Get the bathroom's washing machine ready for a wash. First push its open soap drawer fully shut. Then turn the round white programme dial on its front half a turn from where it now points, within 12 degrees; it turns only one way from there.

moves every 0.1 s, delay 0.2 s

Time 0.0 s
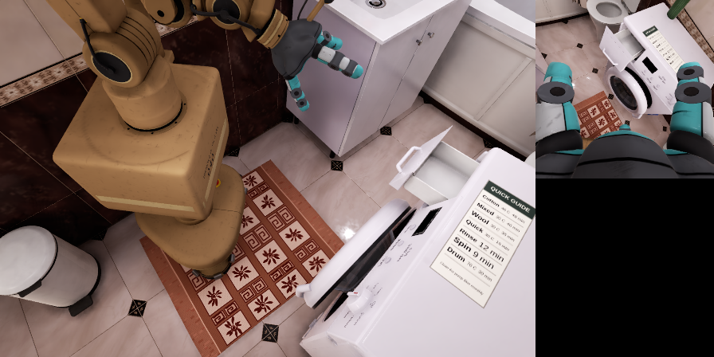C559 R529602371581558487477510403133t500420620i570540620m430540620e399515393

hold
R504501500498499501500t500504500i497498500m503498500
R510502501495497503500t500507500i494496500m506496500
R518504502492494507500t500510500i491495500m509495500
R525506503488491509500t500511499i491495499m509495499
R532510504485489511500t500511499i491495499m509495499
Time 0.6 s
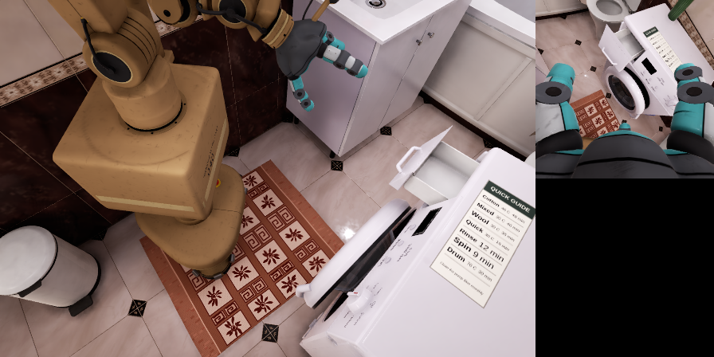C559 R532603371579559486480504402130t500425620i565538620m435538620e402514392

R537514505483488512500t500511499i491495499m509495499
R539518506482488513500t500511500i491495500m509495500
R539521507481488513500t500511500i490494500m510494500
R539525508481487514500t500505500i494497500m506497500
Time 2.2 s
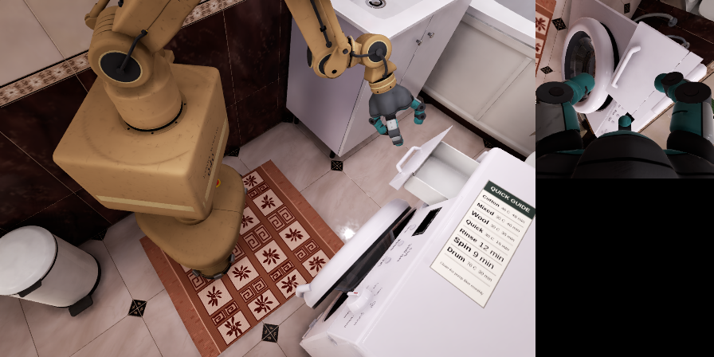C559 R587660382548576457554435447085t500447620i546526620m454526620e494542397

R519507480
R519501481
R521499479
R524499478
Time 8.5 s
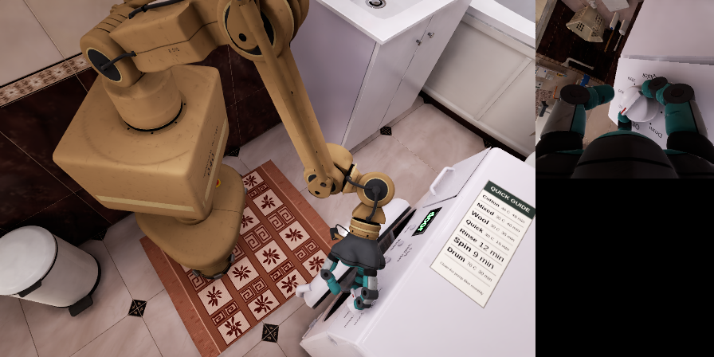C559 R543666282481562424595493470046t500474616i531518619m468519619e496556351

R500502500521507481500
R500502500521507480500
R500502500521508480500
R500502500521508481500t500499500m513493494
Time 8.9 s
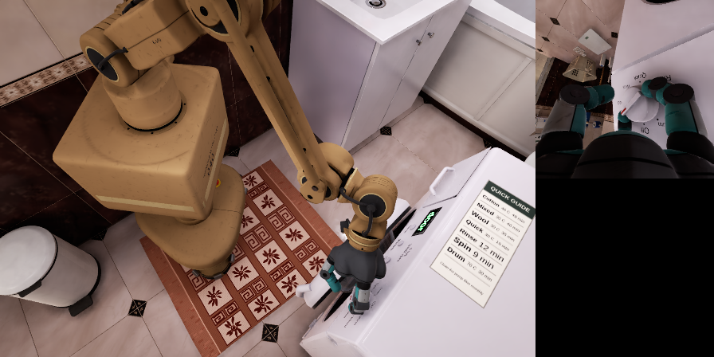C559 R543666282492583444588480457046t500474616i531518619m468519619e489549348

R500502500521507481500
R500502500521507481500
R501502500521508481500
R501502500521508481500t500501500
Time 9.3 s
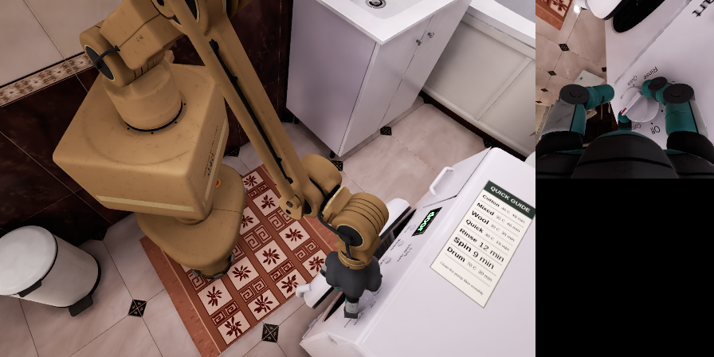C559 R543666282516595474573471438046t500473616i531518619m468519619e479544341

R501502501521507480500
R501502501521507480500
R501502501522507481500
R501502501521507481500
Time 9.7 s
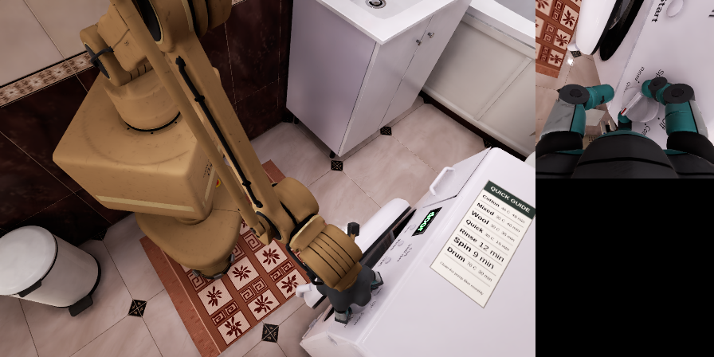C559 R543666282537593497559473424046t500473616i531518619m468519619e475545336

R501502501521507480500
R501502501521507481500
R502501501521507481500
R502501501521507481500
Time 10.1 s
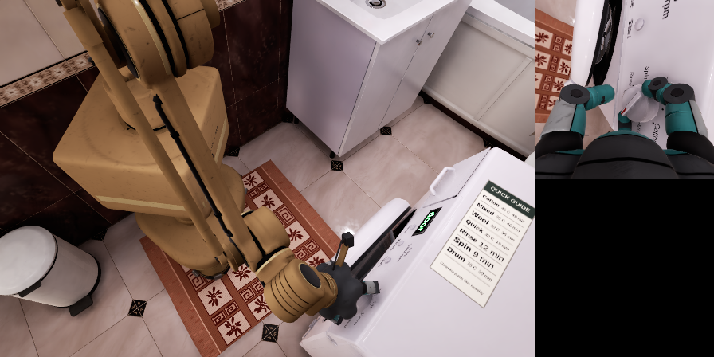C559 R544666282563576517544483412046t500474616i531518619m468519619e471551327

R502501501521508480500
R502501501521507480500
R502501501520507481500
R502501502519506482500
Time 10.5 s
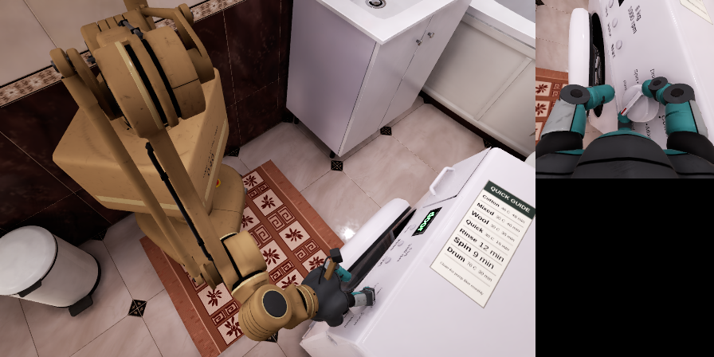C559 R544666282583549527531501405046t500474616i531518619m468519619e468562318

R502501502515505486500
R502501501511503490500
hold
R502501502502500498500
